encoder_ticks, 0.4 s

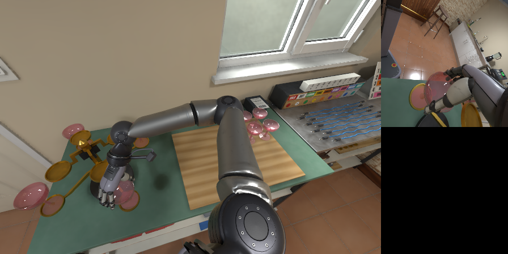R joints 99 59 78 117 -58 -60 -56, 386 -63 210, 1 1 -100, -23 97 1, 77, tips 13 -8 104, 19 85 105, 3 79 106, -12 77 102. Torso joints 802. Base. Head -50 46. Camera 103 -64 696, 45 -53 -72, -76 -65 0
3175,2718,2935,3376,1392,1371,1408,77,13,-8,104,19,85,105,3,79,106,-12,77,102,802,0,0,2048,1481,2571

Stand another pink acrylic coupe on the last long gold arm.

3175,2718,2935,3376,1391,1371,1409,81,13,-16,101,18,96,101,3,91,104,-12,90,100,802,0,0,2048,1483,2571
